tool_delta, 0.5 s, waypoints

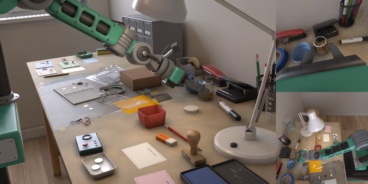R 195 364 1036, 79 58 21, 26 0 -97, 57. Camera 403, -2 33 94, 100 7 0

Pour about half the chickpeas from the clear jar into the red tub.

R510500514500500500500
